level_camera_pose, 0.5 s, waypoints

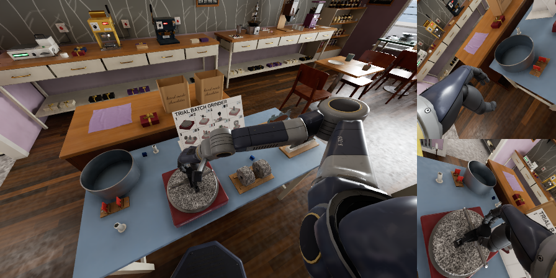R -71 494 286, 0 100 0, -91 0 41, 30, tips 16 23 124, 24 68 126, 6 69 125, -10 43 56, -22 42 51. L -657 409 124, 1 100 -2, -4 -2 -100, 52, tips 15 -14 125, 24 -80 125, 6 -80 125, -10 -40 66, -22 -39 60. Base. Camera 693, 0 73 68, 100 0 0
R482624322500600500409500541030t500500500i500500500m500500500r500500500l500500500 L336602281501600498496498400052t500500500i500500500m500500500r500500500l500500500 B500500500

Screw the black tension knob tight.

R482624322501600500477500597016t504534487i496480494m500484494 Ll500501500
